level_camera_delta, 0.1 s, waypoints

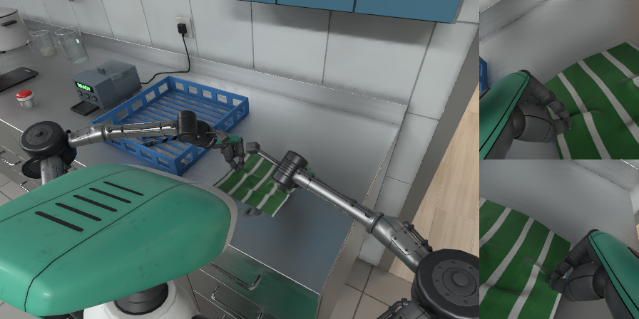R 82 629 595, -21 97 16, 58 -1 81, 0, tips 14 40 125, 17 49 125, 6 44 64, -9 41 57, -22 41 51. L -46 628 689, 20 97 -15, -62 1 -78, 0, tips 18 -38 125, 20 -52 126, 6 -45 63, -10 -42 56, -22 -42 51. Camera 652, -4 66 75, 100 7 0

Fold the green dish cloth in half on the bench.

R499482499500500500500t502514496i502488496m500500500r499502499l500500500 L499481499500500500501t498490497i498507497m500500500r500501501l501501500
